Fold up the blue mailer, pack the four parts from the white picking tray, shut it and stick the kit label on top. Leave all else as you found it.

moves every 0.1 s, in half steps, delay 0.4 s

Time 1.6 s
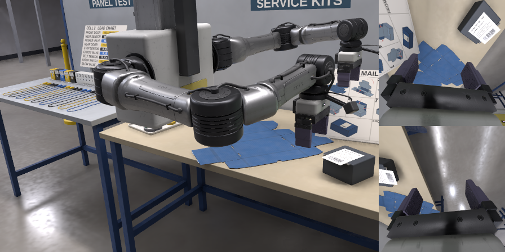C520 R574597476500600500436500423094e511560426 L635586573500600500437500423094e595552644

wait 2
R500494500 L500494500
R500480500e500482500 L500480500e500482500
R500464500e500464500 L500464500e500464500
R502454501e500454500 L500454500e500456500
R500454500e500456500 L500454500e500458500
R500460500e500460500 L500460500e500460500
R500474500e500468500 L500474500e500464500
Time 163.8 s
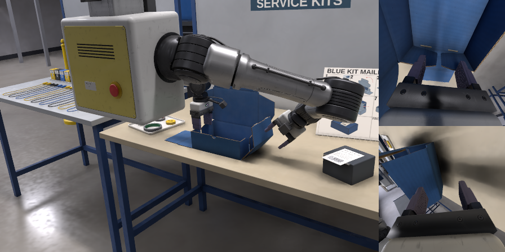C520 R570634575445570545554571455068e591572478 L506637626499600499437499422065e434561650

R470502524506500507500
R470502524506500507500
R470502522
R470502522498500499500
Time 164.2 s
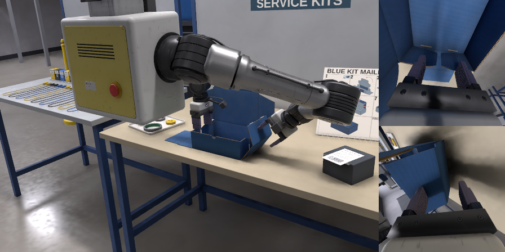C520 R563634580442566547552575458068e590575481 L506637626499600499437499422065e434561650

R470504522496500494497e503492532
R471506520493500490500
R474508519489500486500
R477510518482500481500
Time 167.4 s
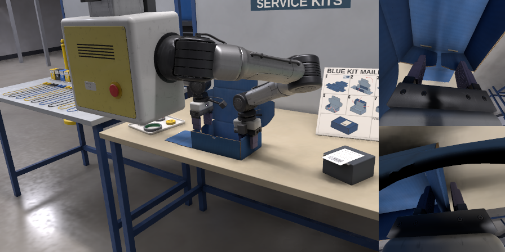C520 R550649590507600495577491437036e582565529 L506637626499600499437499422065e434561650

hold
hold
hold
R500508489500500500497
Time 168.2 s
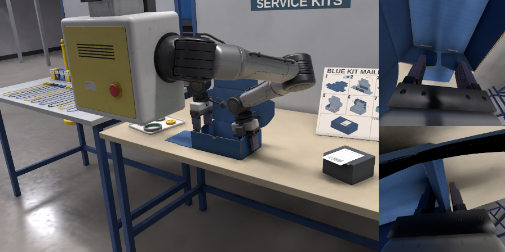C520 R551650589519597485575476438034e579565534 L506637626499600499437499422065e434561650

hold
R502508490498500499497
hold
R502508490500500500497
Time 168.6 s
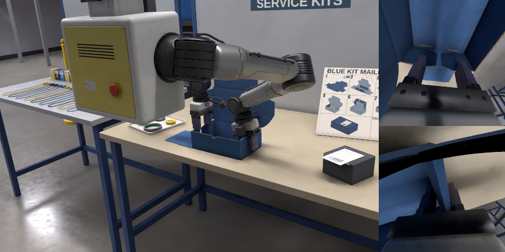C520 R551650589519597485575476438030e579565534 L506637626499600499437499422065e434561650

hold
R502508490500500500497
R502508490498500499497
R501508492498500499497
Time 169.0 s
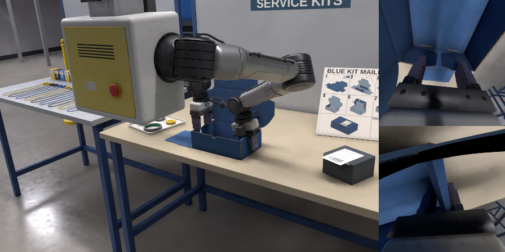C520 R551650589519597485575476438028e579565534 L506637626499600499437499422065e434561650

R500508491500500500497
hold
R500508491500500500497
hold
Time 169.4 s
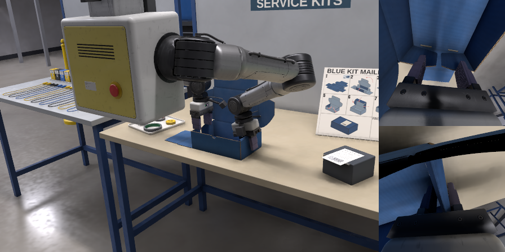C520 R551650589519597485575476438026e579565534 L506637626499600499437499422065e434561650

R500508491498500499497
R500508491498500499495
R499508493500500500504 L498516499
R499506493 L498512499
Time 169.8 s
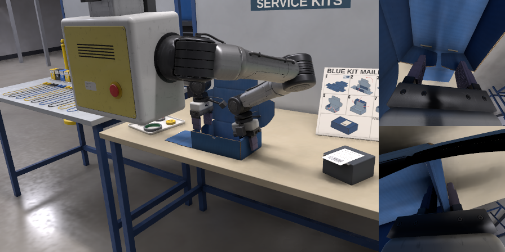C520 R551650589518597485575476438025e579565534 L506637626499600499437499422065e434561650

R499506493498500499504
hold
R501506494497500497504
hold
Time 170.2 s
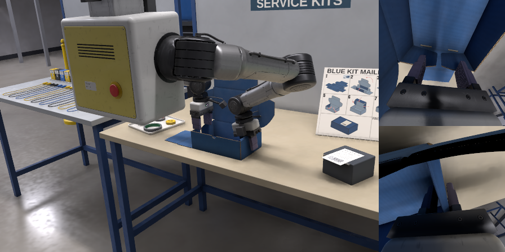C520 R551650589518597485575477438023e579565534 L506637626499600499437499422065e434561650

R498506495
hold
hold
hold
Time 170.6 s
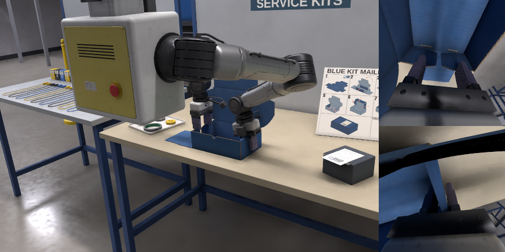C520 R551650588517597486575478438020e580565533 L506637626499600499437499422065e433561650

hold
R496516494497500497506e494502508
R495524491
R494532489
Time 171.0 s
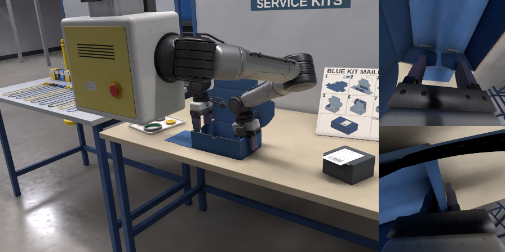C520 R551650588518597486575477438020e580565533 L506637626499600499437499422065e433561650

R492538488 L498512499
R491542487
R489544486498500499506
R489542486498498499506
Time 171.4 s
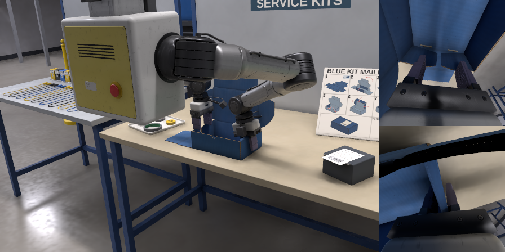C520 R551650588518597486575477438020e580565534 L506637626499600499437499422065e433561650

R490540484498498499510
R490538484498498499503
R491536485498498499497
hold
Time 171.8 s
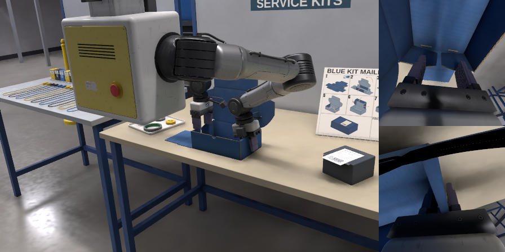C520 R551651588518597485575476438022e579566534 L506637626499600499437499422065e433561650

hold
hold
hold
L496488500497500501500
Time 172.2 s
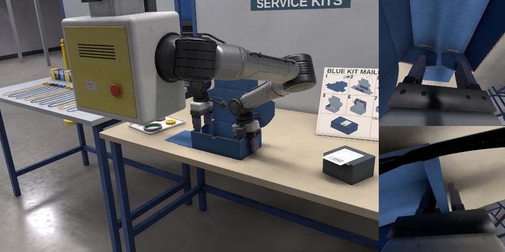C520 R551651588518597485575477438026e579566534 L506637626499600499437499422064e433561650

R491534487 L492468503499494502495
R491534487498500499497 L483468508500482500500
R491532487 L474482514500470500484
L464494521500456500500
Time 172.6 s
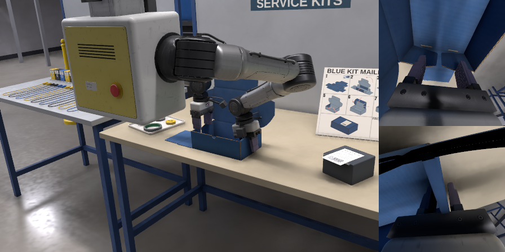C520 R551651588518597485575477438027e579566534 L506636626499600499437499422066e433561650

R492530488 L460500526500446500477
L452504533500438500500e451498506
R492528488 L448504538502430501484e449496506
R492526488 L447504540502426501500e446498504
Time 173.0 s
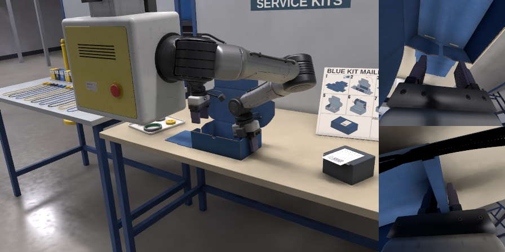C520 R551651588518597485575476438024e579566534 L503630629500600499452499412056e429558651

L446506537500426500485e445502501
R494524489 L446504537500426500500e445500500
L448506538502428501488
R493522490 L446514542501428503500
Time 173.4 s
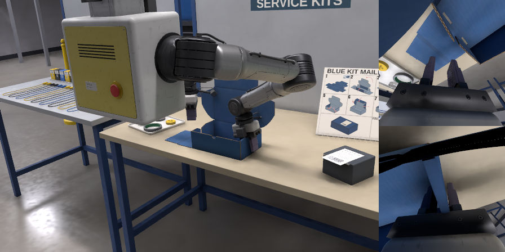C520 R551651588518597485575476438024e579566534 L493631637500600500500500400027e419558653

L444524541502432501494
L446546537502452501500
R493520490 L452566533500472500500
L465564524500486500500
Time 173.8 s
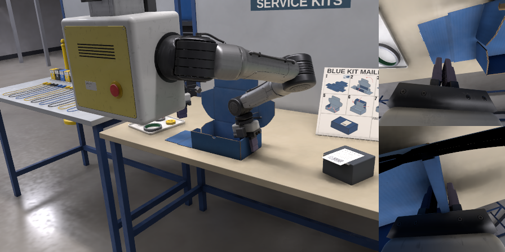C520 R551651588518597485575476438024e579566534 L483632647500600501553501415002e407558653

L476546513e497512497
L487526505
hold
hold
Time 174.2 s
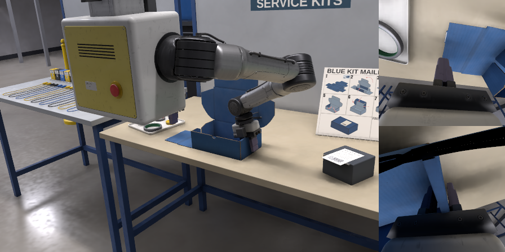C520 R551651588519597485575476438024e579566534 L472642655499600501577501436000e398562651

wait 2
L495502496
L494502495
L492502494
hold
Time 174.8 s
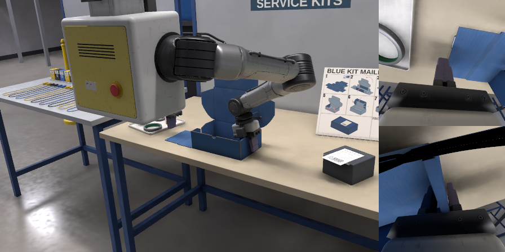C520 R551651588519597485575476438024e579566534 L471647657499600501577501437000e398564651

hold
L497506497
L499522497
L501538498
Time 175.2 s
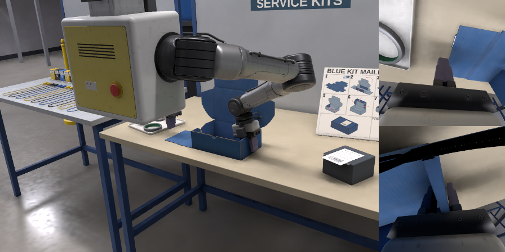C520 R551651588519597485575476438024e579566534 L470646656499600501577501437000e397564650

L500538496
L501530494
L501520492
L503512493
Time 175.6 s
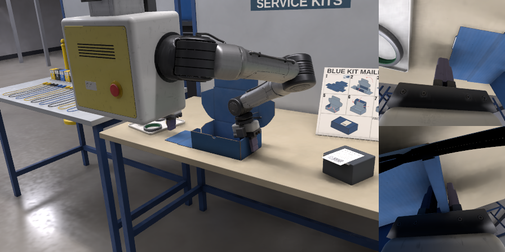C520 R551651588519597485575476438024e579566534 L470650656499600501577502437000e398565650

L504506491
L508502488
L505492489498502499500
L505482489497502497500
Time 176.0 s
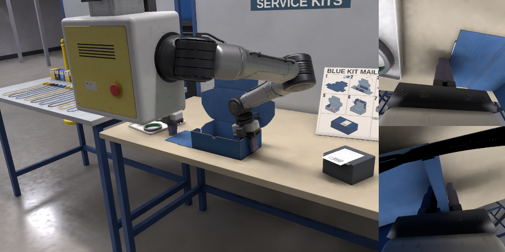C520 R551651588519597485575476438024e579566534 L472655656499600501577502437000e400568650

L508472488
L512464483
L518460480
L522460475498500499510e510480507
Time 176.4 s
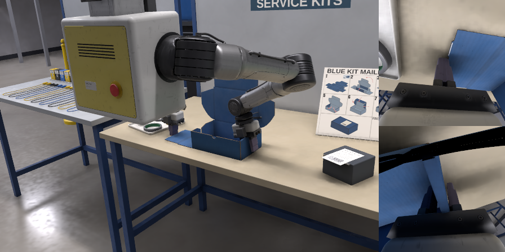C520 R551651588518597485575476438024e579566534 L472654655499600501577501436000e401569650

L525464474e515482507
L527468470497500497526e515488505
L529474469
L532482468498500499540
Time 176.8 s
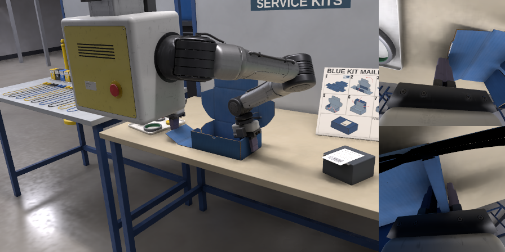C520 R551651588518597485575476438024e579566534 L475646653499600501577501437000e400566650

L533496465500500500535
L533504466500500500540
L530514467498500499532
L525522474498500499525
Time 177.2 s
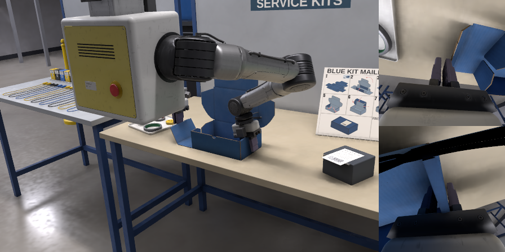C520 R551651588518597485575476438024e579566534 L480638649500600500577500437012e403562652

L504524491500500500500
L481524509
L469528519
L469532519
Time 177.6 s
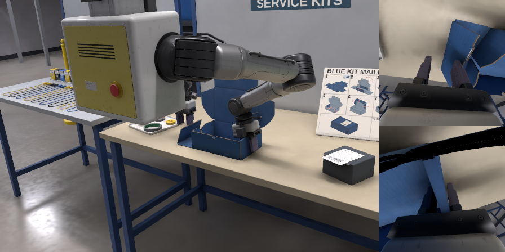C520 R551651588519597485575476438024e579566534 L488640642500600500577500436048e410564652

L474538514
L478542510
L485538504e503510497
L492532499
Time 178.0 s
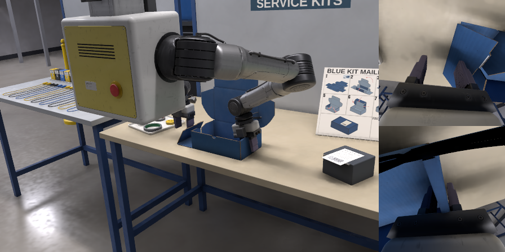C520 R551651588519597485575476438024e579566534 L485645645501600500577500436060e410567651

L497520497
hold
hold
L499504493
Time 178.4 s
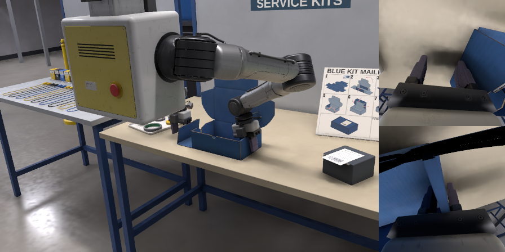C520 R551651588519597485575476438024e579566534 L481652648500600500577500437059e408569650

L499502493500500500497
L502496490494500495500
L506488487489502486500
L509484484483502479497
L509484484478500475500
L510488483476500471500
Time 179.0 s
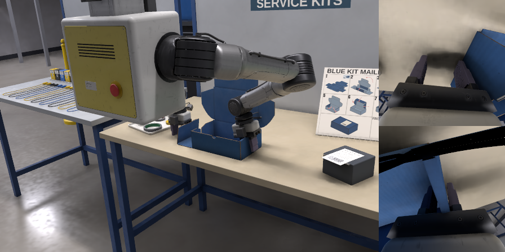C520 R551651588518597485575476438024e579566534 L481654648501600500577499437059e408570650

L512490483474500471497
L515490481476502471500
L515488481476500470500
L519488478476500470500
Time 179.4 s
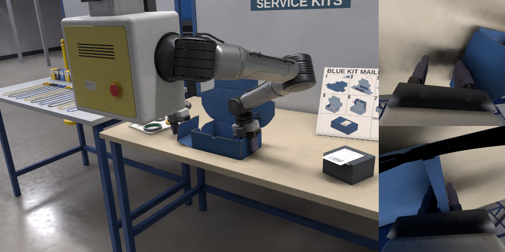C520 R551651588518597485575476438024e579566534 L482651647514598489576482437055e402570649

L520490476476500471500
L522490475476502471500
L522490475477500472500e493522490
L523488473484500482500
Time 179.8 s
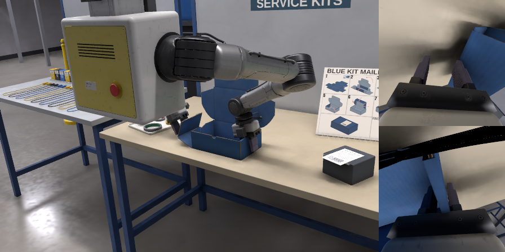C520 R551651588518597485575476438024e579566534 L485648645534590472569456443051e395572648

L526486472492500490500
L527484470
L527484470
L527484470500502500500
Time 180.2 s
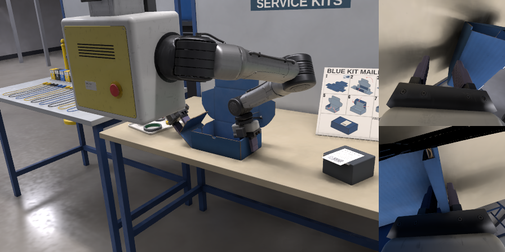C520 R551651588518597485575476438024e579566534 L489645642552574458557433453051e392577645

L527482470498502499500
L524480471
L522480475
L524486476506500507500
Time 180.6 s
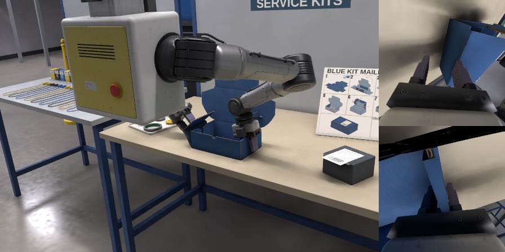C520 R551651588518597485575476438024e579566534 L494641637556570455554429455052e394577645

L524492476509500513503
L525496474511500514500
L525500474511500514500
L522504475509500513500e544484509
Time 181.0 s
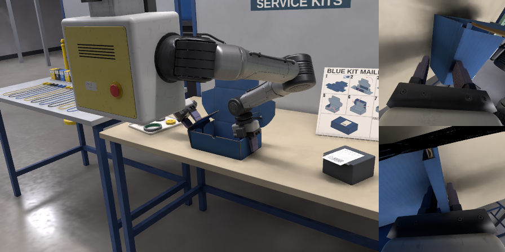C520 R551651588519597485575476438024e579566534 L500637632556569454553428456052e397577646

L519506478508500510500
L510506487
L501504494501500503500
hold
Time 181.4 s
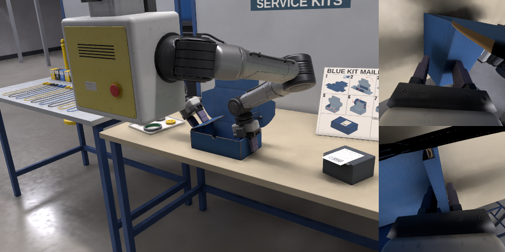C520 R551651588519597485575476438024e579566534 L506636627548578460560437450055e406574649

hold
L497504497507500508497
L496508498512500517500
L497510497516500523500
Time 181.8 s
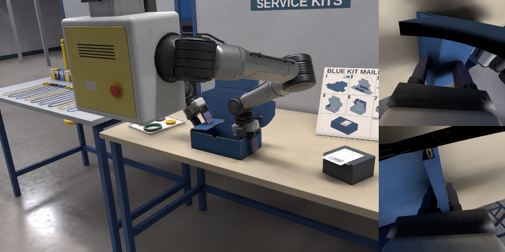C520 R551651588519597485575476438024e579566534 L509636625545582463563442448055e411572649

L495510498521500527500
L494510499523500528500
L494510499523500528497
L494510499523500528500
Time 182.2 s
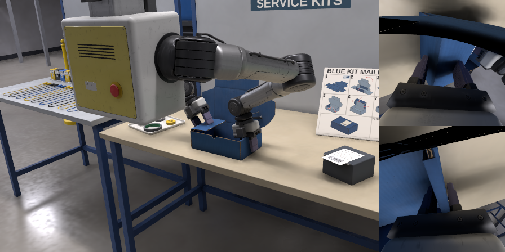C520 R551651588519597485575476438024e579566534 L509637625540586467566449445055e414571650

L494512499523502528497e554482496
L494518499520500524500e551486494
L494524499515500520497
L494528499511500514500
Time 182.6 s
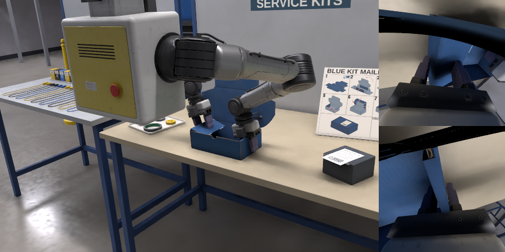C520 R551651588519597485575476438024e579566534 L508639625522596482574472439049e423567650

L492530499507500510497
L490530498507500510500
L487526499508500510500
L483522499514500517500
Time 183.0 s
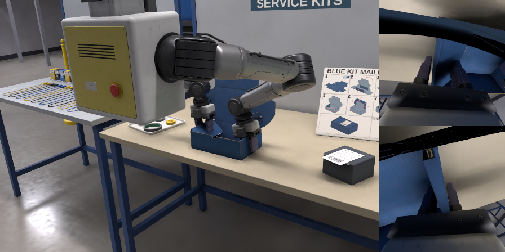C520 R551651588519597485575476438024e579566534 L508642626504600497577495436043e433564649

L477520503518500523500
L479518502517500521500
L479514502514500517500
hold
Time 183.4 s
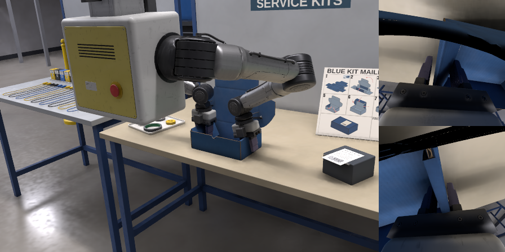C520 R551651588519597485575476438024e579566534 L507647626497600503577504437040e437567647

hold
L489506500501502503497
hold
hold
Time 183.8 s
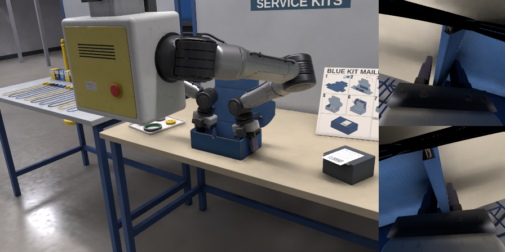C520 R552651588519597485575476438024e579566534 L505650627484598514576522438040e444567645

hold
hold
hold
hold
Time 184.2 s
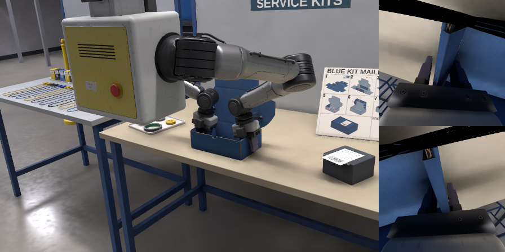C520 R552651588519597485575476438024e579566534 L504650627482597516575524438040e444567645

L490506498499500502497
L490506498499500502497
L489504500500500500497
L489504500500500500497
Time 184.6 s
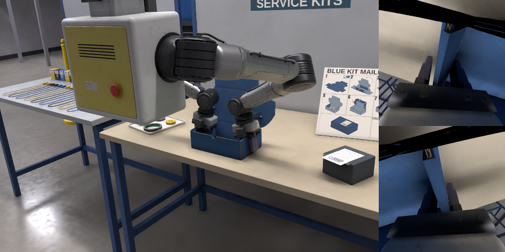C520 R552651588519597485575476438024e579566534 L504650627482597516575524438039e444567645

L489504500501500503497
L491504500501500503497
L491504500
L491504500500500500497
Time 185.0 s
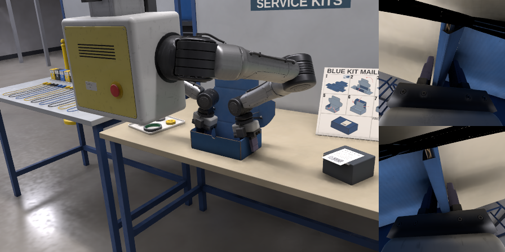C520 R551651588519597485575476438024e579566534 L504650627482597515575523438035e444567645

hold
L490504502502500501497
hold
L491504500501500503497
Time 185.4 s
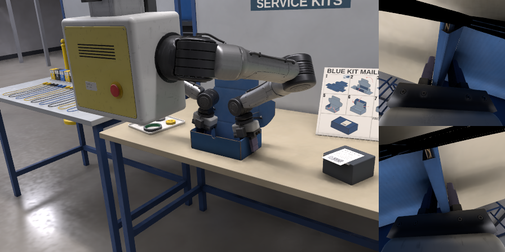C520 R551651588519597485575476438024e579566534 L504650627482597515575524438032e444567645

hold
L491504500500502500497
hold
L491504500500500500497
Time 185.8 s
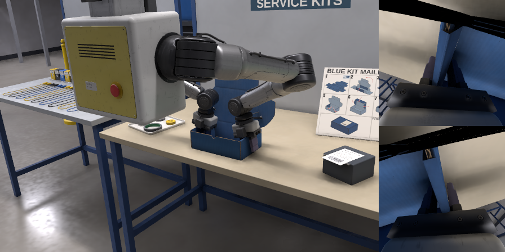C520 R551651588519597485575476438024e579566534 L504650627482597515575524438029e444567645

L491504500501500503497
L491504500501502503497
L492504499500502500497
L492504499500500500497
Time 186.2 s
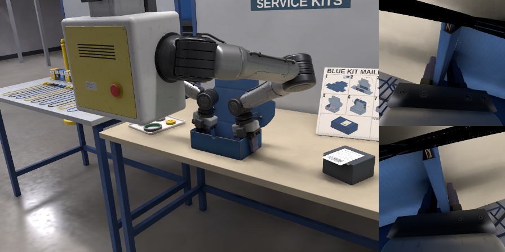C520 R551651588519597485575476438024e579566534 L504650627482597515575523438027e444567645

L492504499501500503497
L492504499501502503497
L492504499501502503497
L492504499499500502497
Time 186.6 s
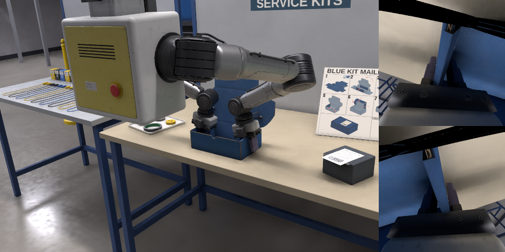C520 R551651588519597485575476438024e579566534 L504650627482597515575523438026e444567645

L494504499500500500497
L494504499502502501497
L494504499501502503497
L495504498501500503497
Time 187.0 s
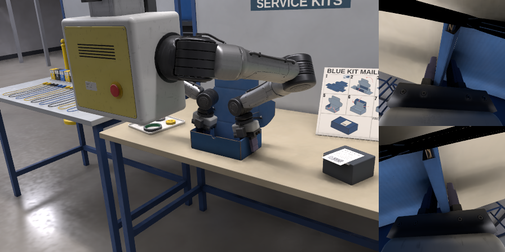C520 R551651588519597485575476438024e579566534 L504650627482597515575524438025e444567645

L495504498502500501497
L495504498500502500497
L495504498500502500497
L495504498501500503497
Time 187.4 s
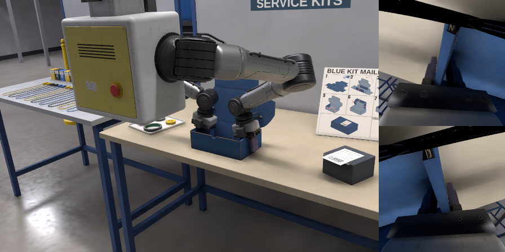C520 R551651588519597485575476438024e579566534 L504650627482597515575524438024e444567645

L495504498501500503497e507494499
L495504498502502501497
hold
L495504498501500503497
